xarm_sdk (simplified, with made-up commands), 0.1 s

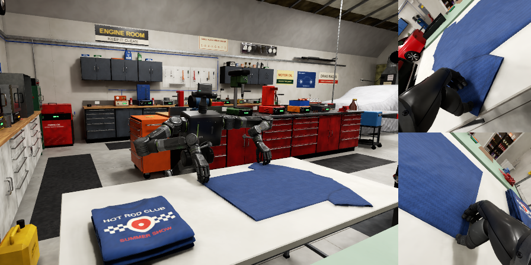R 515 -234 816, 0 0 -100, 100 0 0, 42, tips 15 18 124, 21 75 125, 4 75 125, -12 76 122, -27 78 109. L 398 274 816, 0 0 -100, -100 0 0, 42, tips 15 -19 125, 21 -75 125, 4 -75 126, -12 -76 122, -27 -78 109. Base. Camera 1659 -842 1287, -88 45 -16, 45 89 1
right.set_servo_cartesian([515.4, -234.0, 816.0, 179.8, 0.1, 90.3])
right.set_gripper_position(369)
right.move_thumb(15.1, 18.5, 124.4)
right.move_index(20.9, 75.0, 125.4)
right.move_middle(4.1, 75.2, 125.0)
right.move_ring(-12.4, 76.1, 121.7)
right.move_little(-27.4, 78.2, 109.3)
left.set_servo_cartesian([398.2, 274.0, 816.4, -180.0, 0.0, -90.0])
left.set_gripper_position(368)
left.move_thumb(15.2, -18.6, 124.6)
left.move_index(21.0, -75.3, 125.3)
left.move_middle(4.2, -75.1, 125.6)
left.move_ring(-12.4, -75.9, 121.7)
left.move_little(-27.3, -78.2, 109.3)
base.move(0.0, 0.0, 0.0)

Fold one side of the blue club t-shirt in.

right.set_servo_cartesian([515.2, -234.1, 814.4, 180.1, 0.1, 90.3])
right.move_thumb(15.2, 18.2, 124.4)
right.move_index(20.9, 75.1, 125.0)
right.move_middle(4.1, 75.3, 125.0)
right.move_ring(-12.4, 75.6, 121.7)
right.move_little(-27.2, 78.9, 109.2)
left.set_servo_cartesian([398.2, 273.4, 815.5, -180.1, 0.0, -89.5])
left.move_thumb(15.3, -18.4, 124.6)
left.move_index(20.9, -75.0, 125.6)
left.move_middle(4.2, -75.1, 124.7)
left.move_ring(-12.4, -75.7, 121.6)
left.move_little(-27.2, -78.9, 109.2)
base.move(0.0, 0.3, 0.0)
